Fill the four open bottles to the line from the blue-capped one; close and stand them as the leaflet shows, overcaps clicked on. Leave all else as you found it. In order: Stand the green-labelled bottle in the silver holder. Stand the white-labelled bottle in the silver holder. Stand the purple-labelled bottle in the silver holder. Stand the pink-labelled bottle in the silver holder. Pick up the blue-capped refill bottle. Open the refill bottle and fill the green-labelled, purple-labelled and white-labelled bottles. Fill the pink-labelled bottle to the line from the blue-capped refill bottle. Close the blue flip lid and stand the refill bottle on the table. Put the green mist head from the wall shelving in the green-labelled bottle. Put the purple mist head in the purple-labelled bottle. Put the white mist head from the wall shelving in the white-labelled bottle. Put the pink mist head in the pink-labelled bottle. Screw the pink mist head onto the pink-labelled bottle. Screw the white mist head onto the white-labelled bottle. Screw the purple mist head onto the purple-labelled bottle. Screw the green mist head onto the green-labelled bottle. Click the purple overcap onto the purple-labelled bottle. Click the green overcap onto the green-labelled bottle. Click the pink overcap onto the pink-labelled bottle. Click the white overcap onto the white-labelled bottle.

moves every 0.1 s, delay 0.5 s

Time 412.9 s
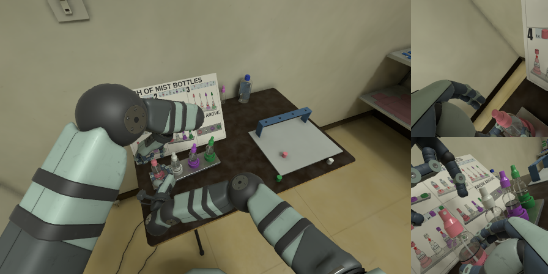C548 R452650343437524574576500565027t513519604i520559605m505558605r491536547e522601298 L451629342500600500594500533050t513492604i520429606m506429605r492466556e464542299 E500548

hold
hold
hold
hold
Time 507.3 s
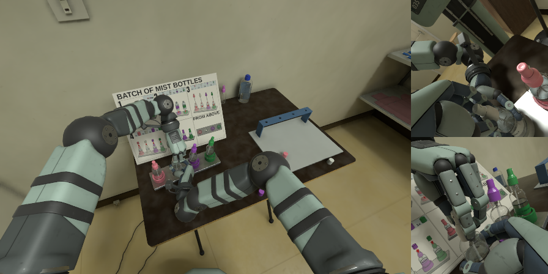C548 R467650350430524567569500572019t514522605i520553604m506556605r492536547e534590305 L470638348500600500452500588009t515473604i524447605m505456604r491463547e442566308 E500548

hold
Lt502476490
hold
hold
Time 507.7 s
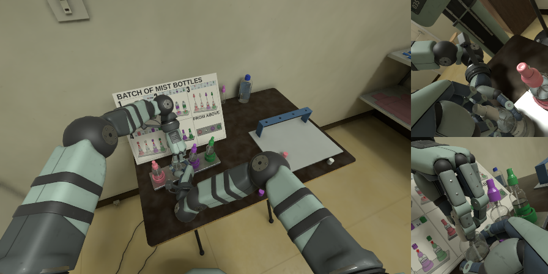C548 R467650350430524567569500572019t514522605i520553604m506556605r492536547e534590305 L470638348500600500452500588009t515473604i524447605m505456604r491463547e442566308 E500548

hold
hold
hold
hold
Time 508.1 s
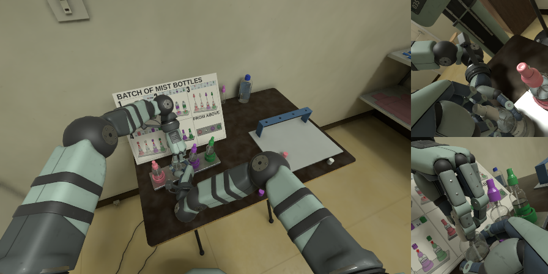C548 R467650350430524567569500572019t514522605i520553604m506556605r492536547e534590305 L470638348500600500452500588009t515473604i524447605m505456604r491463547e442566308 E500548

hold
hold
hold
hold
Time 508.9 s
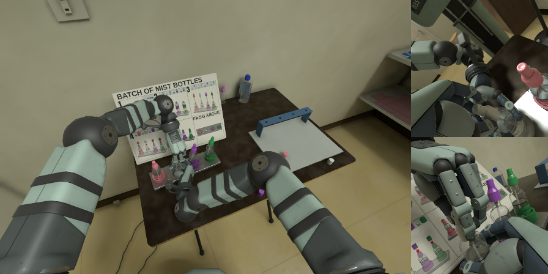C548 R467650350430524567569500572019t514522605i520553604m506556605r492536547e534590305 L470638348500600500452500588009t515473604i524447605m505456604r491463547e442566308 E500548

hold
hold
hold
hold
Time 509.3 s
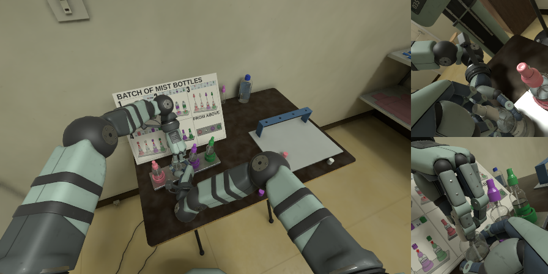C548 R467650350430524567569500572019t514522605i520553604m506556605r492536547e534590305 L470638348500600500452500588009t515473604i524447605m505456604r491463547e442566308 E500548

hold
hold
hold
hold
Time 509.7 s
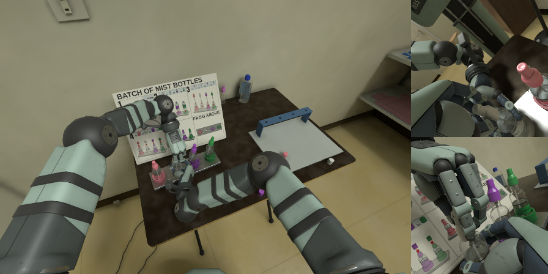C548 R467650350430524567569500572019t514522605i520553604m506556605r492536547e534590305 L470638348500600500452500588009t515473604i524447605m505456604r491463547e442566308 E500548

hold
hold
hold
hold
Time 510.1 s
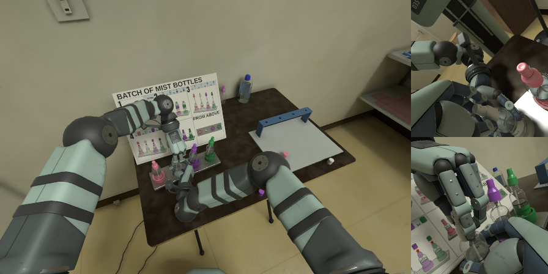C548 R467650350430524567569500572019t514522605i520553604m506556605r492536547e534590305 L470638348500600500452500588009t515473604i524447605m505456604r491463547e442566308 E500548

hold
hold
hold
hold
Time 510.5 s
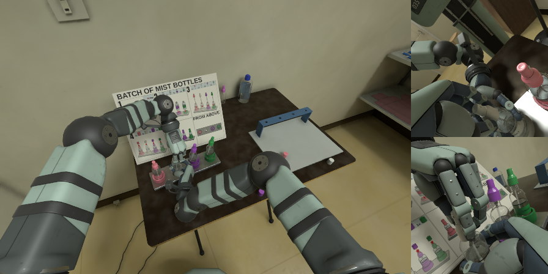C548 R467650350430524567569500572019t514522605i520553604m506556605r492536547e534590305 L470638348500600500452500588009t515473604i524447605m505456604r491463547e442566308 E500548

hold
hold
hold
hold
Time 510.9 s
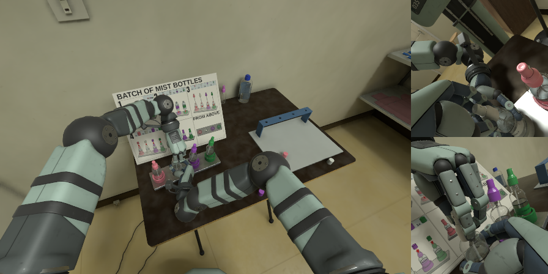C548 R467650350430524567569500572019t514522605i520553604m506556605r492536547e534590305 L470638348500600500452500588009t515473604i524447605m505456604r491463547e442566308 E500548

hold
hold
hold
hold
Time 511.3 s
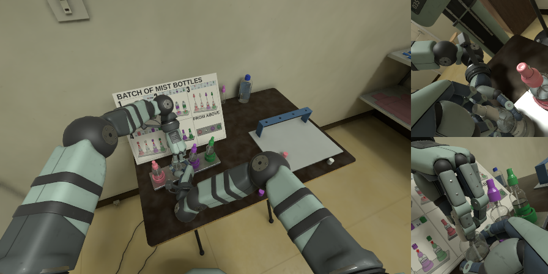C548 R467650350430524567569500572019t514522605i520553604m506556605r492536547e534590305 L470638348500600500452500588009t515473604i524447605m505456604r491463547e442566308 E500548

hold
hold
hold
hold
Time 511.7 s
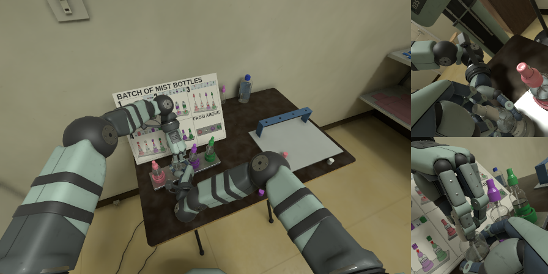C548 R467650350430524567569500572019t514522605i520553604m506556605r492536547e534590305 L470638348500600500452500588009t515473604i524447605m505456604r491463547e442566308 E500548

hold
hold
hold
hold
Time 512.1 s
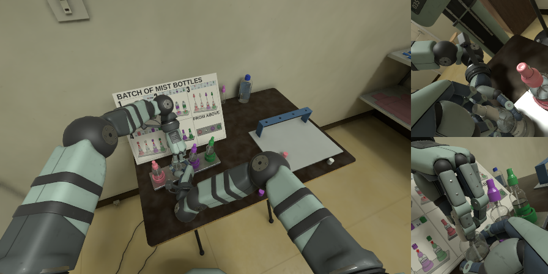C548 R467650350430524567569500572019t514522605i520553604m506556605r492536547e534590305 L470638348500600500452500588009t515473604i524447605m505456604r491463547e442566308 E500548

hold
hold
hold
hold
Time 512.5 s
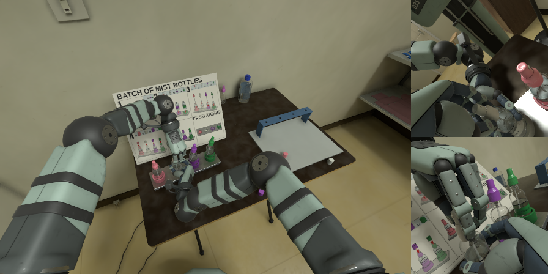C548 R467650350430524567569500572019t514522605i520553604m506556605r492536547e534590305 L470638348500600500452500588009t515473604i524447605m505456604r491463547e442566308 E500548

hold
hold
hold
hold
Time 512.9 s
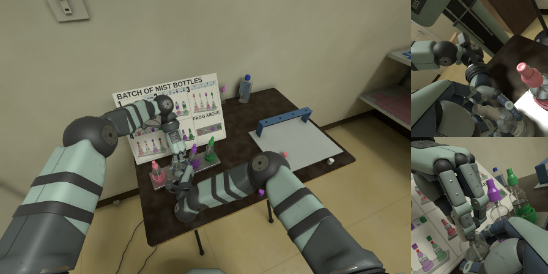C548 R467650350430524567569500572019t514522605i520553604m506556605r492536547e534590305 L470638348500600500452500588009t515473604i524447605m505456604r491463547e442566308 E500548

hold
hold
hold
hold
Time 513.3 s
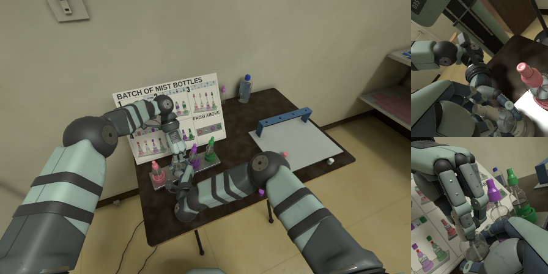C548 R467650350430524567569500572019t514522605i520553604m506556605r492536547e534590305 L470638348500600500452500588009t515473604i524447605m505456604r491463547e442566308 E500548

hold
hold
hold
hold
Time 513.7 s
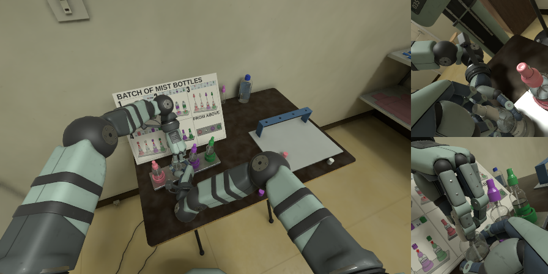C548 R467650350430524567569500572019t514522605i520553604m506556605r492536547e534590305 L470638348500600500452500588009t515473604i524447605m505456604r491463547e442566308 E500548

hold
hold
hold
hold
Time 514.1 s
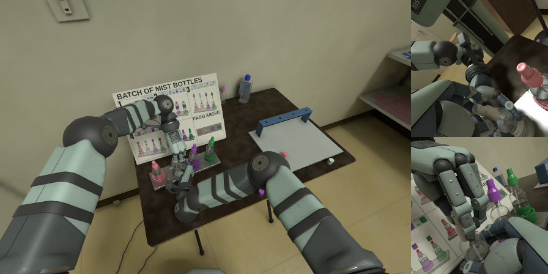C548 R467650350430524567569500572019t514522605i520553604m506556605r492536547e534590305 L470638348500600500452500588009t515473604i524447605m505456604r491463547e442566308 E500548

hold
hold
hold
hold
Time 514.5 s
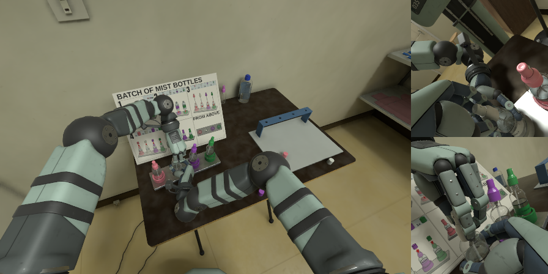C548 R467650350430524567569500572019t514522605i520553604m506556605r492536547e534590305 L470638348500600500452500588009t515473604i524447605m505456604r491463547e442566308 E500548

hold
hold
hold
hold
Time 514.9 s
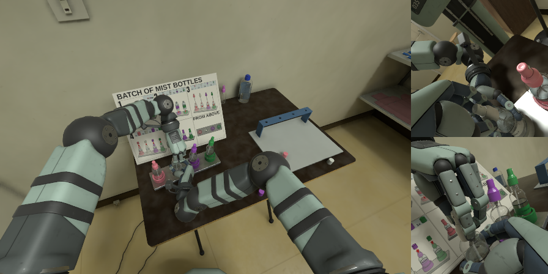C548 R467650350430524567569500572019t514522605i520553604m506556605r492536547e534590305 L470638348500600500452500588009t515473604i524447605m505456604r491463547e442566308 E500548

hold
R501499499500500500500
hold
hold
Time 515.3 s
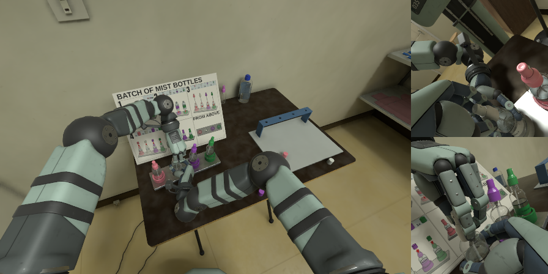C548 R467650350430524567569500572019t514522605i520553604m506556605r492536547e534590305 L470638348500600500452500588009t515473604i524447605m505456604r491463547e442566308 E500548

hold
hold
R501499499500500500500
hold
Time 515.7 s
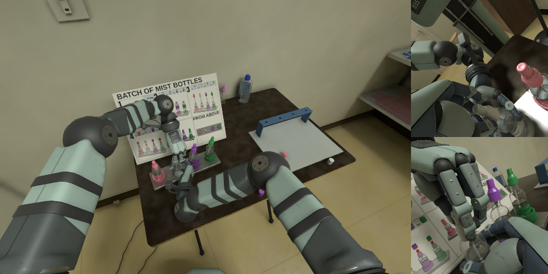C548 R467650351430524568570500572019t514523604i520553604m506556605r492536547e534590305 L470638348500600500452500588009t515473604i524447605m505456604r491463547e442566308 E500548

hold
hold
Rt501522492i499492497m499490496 Lt502484494i494514495
R504498498t500510497i499501500m499498499r500499503 L501498498t501496499i498503499m500501500
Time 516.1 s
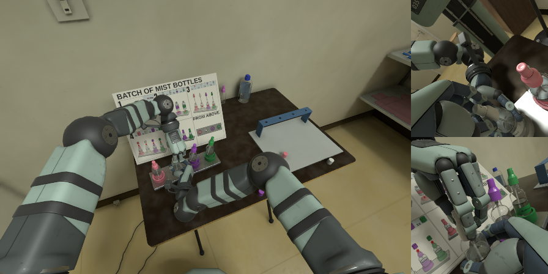C548 R467650351431525568570500572018t514523604i520553604m506556605r492536547e534590305 L470639348500600500452500588009t515473604i525447605m505456604r491463547e442566308 E500548

R506498497501499500500t499492500i501513501m500511500r500499505 Lt500501500i501500500m500499500
Rt499482500i500520501m500517500r500498507 Li501500500
Rt499481500i500518500m500517500r500498506 Lt500501500i501500500m500499500
R502499499500499501500t499485500m500509500r500499504 Lm500499500
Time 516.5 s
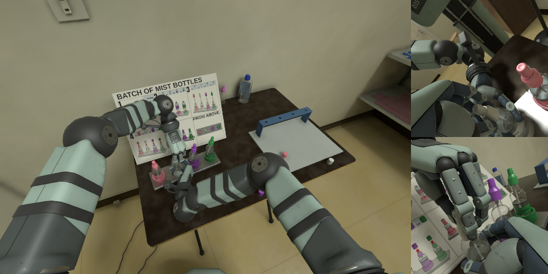C548 R467650351431525568570500571017t514524604i520552604m506556605r492536547e534590305 L470639348500600500452500588009t514473604i525447605m505456604r491463547e442566308 E500548

R501499499t500495500i500503500 Lt500503500i500497499m500496500
Lt499507500i499494499m500489501r500501503
Rt500502500 Lt499509500i498491500m500486501r500501504
Lt499510500i497490500m500485501r500501504
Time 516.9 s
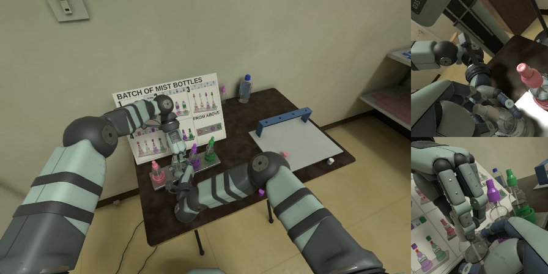C548 R468650350431525568570499572035t513516604i520564605m505565605r492535552e534590305 L470638348500600500452500588013t515475605i525445606m505454604r491463547e442566308 E500548

Lt499510500i497490500m500487500r500501504
Lt499510500i497491500m500488500r500501504
Lt499506500i498495500r500501504
L500499498t500503500m500496500
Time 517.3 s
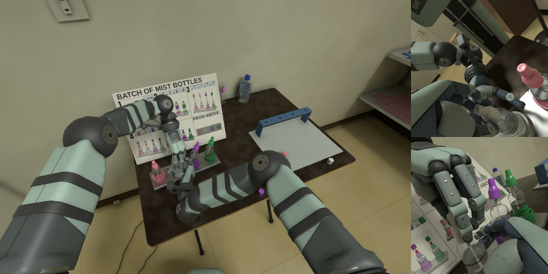C548 R468650350430524567569500572057t512504604i520574605m505574605r492534555e534589305 L470638348500600500452500588023t514480605i525441605m505447605r491464548e441566308 E500548

hold
hold
hold
hold
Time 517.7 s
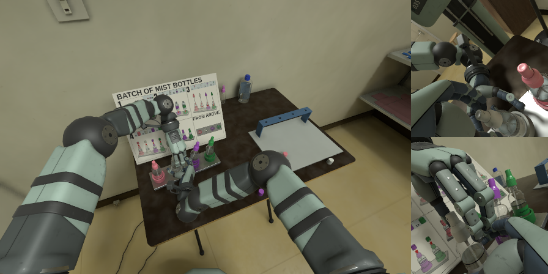C548 R468650350430524567569500572056t512505604i520574605m505574605r492534555e534589305 L470638348500600500452500588049t513492605i521429605m505431605r491465553e441566308 E500548

L501498498
R501499498
hold
hold
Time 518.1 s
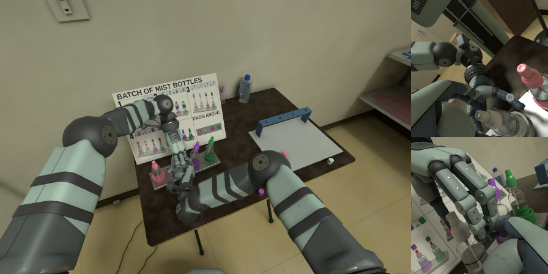C548 R468650350430524567569500572056t512505604i520574605m505574605r492534555e534589305 L470638348500600500452500588053t513493605i520428605m505428605r491466555e441566308 E500548

R504498496 L500496498
R512495488 L500491498
R520491481 L501486498500497500500
R525489477 L501483499500489500500
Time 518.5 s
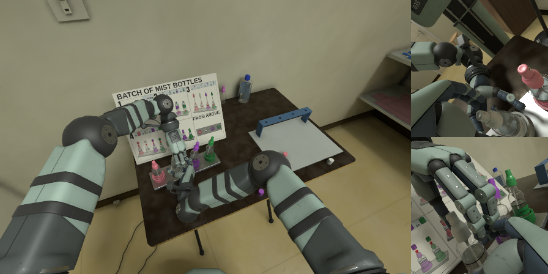C548 R468650350430524567569500572056t512505604i520574605m505574605r492534555e534589305 L470638348500600500452500588053t513493605i520428605m505428605r491466555e441565308 E500548

R523489478 L500482499500479500500
R514494486 L499482499501467500500
L500482498501459500500
L499482498500456499500
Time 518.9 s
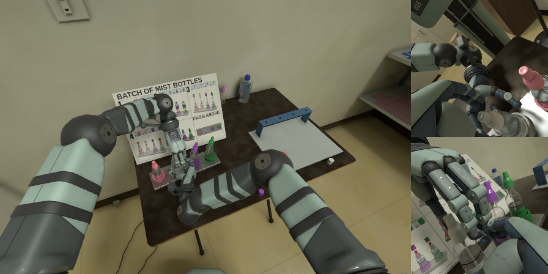C548 R470649348430524567569500572056t512505604i520574605m505574605r492534555e537588306 L470636348500600500452500588053t513493605i520428605m505428605r491466555e441564308 E500548

L499484499500456499500
L500485499500456500500
L501486499501455500500
L501488499501456500500
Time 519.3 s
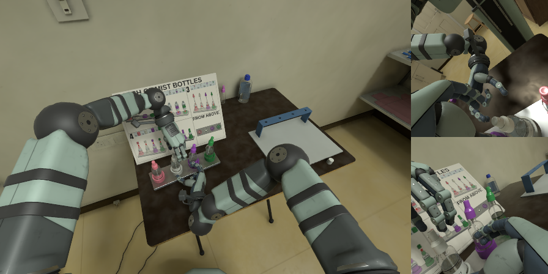C548 R479645340430524567569500573056t512505604i520573605m505574605r492534555e543586308 L470628348499600500422499563053t513493605i520428605m505428605r491466555e433548303 E500548

L500490499501456500500e494477480
L500493500501456500500
L501496500501456499500
L501498499501456499500
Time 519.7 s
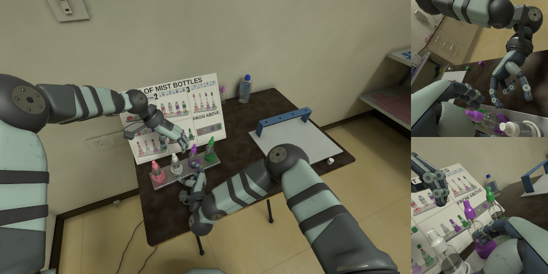C548 R479645340430524567569500572056t512505604i520573605m505574605r492534555e544586308 L470623348500600499400500510053t513493605i520428605m505428605r491466555e429536297 E500548

R501499499 L502498499500462500500
L501498499500478500500
L501499500501493500500
hold
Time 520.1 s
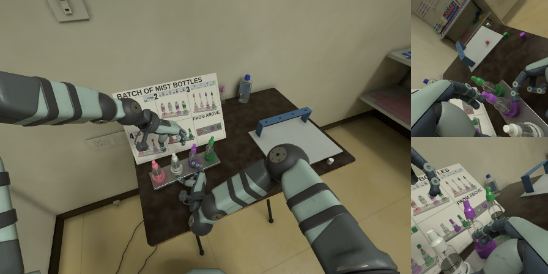C548 R479645340430524567569500572056t512505604i520573605m505574605r492534555e544586308 L470618348500600500421500439053t513493605i520428605m505428605r491466555e428522286 E500548

L500500499500500500500
hold
hold
hold
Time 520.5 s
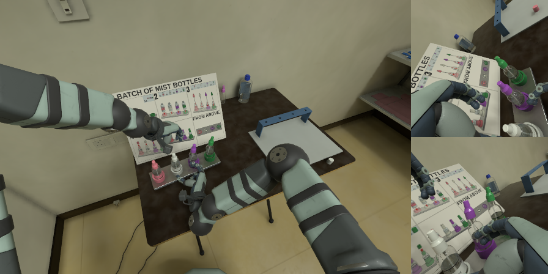C548 R478645340430524567569500572056t512505604i520573605m505574605r492534555e543586308 L470618348500600499454500411053t513493605i520428605m505428605r491466555e433519284 E500548

hold
B501500495
B503498483
B506496465
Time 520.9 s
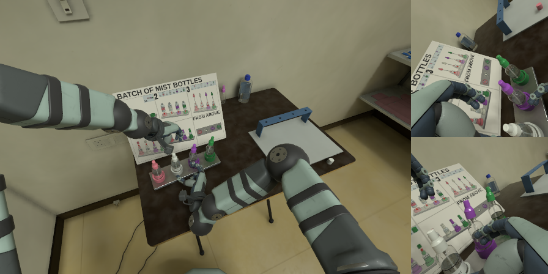C548 R479645340430524567569500572056t512505604i520573605m505574605r492534555e544586308 L470618348500600500455500411053t513493605i520428605m505428605r491466555e433519284 E500548

B509495450
B511494441
B512493438
B511494442
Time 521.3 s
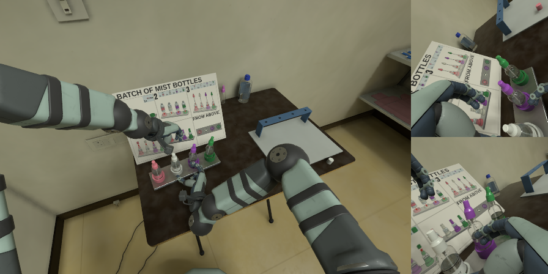C548 R479645340430524567569500572056t512505604i520573605m505574605r492534555e544586308 L470618348500600500455500411053t513493605i520428605m505428605r491466555e434519284 E500548

L500498498 B509495453
B506496468
B502498487
hold
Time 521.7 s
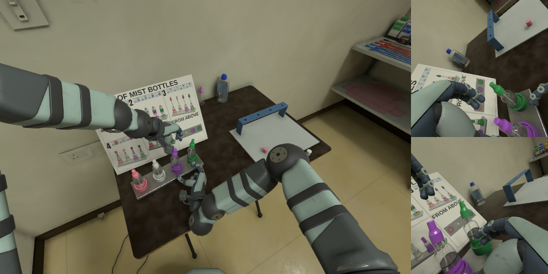C548 R479645340430524567569500572056t512505604i520573605m505574605r492534555e544586308 L470618348500600500455500411053t513493605i520428605m505428605r491466555e434519284 E500548

hold
hold
hold
hold
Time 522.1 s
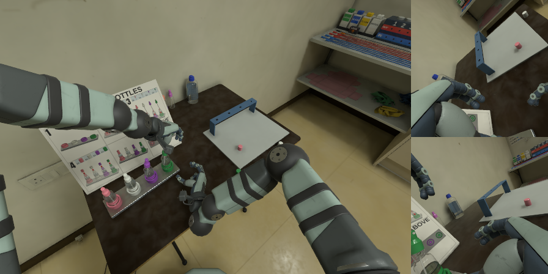C548 R478645340430524567569500573056t512505604i520573605m505574605r492534555e543585307 L470618348500600500455500411053t513493605i520428605m505428605r491466555e433519283 E500548

hold
hold
hold
hold
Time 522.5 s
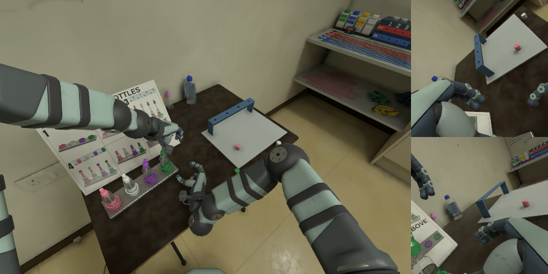C548 R479645340430524567569500572056t512505604i520573605m505574605r492534555e544586308 L470618348500600500455500411053t513493605i520428605m505428605r491466555e434519284 E500548

hold
hold
hold
R489499495500498500500 L487499495500496500500
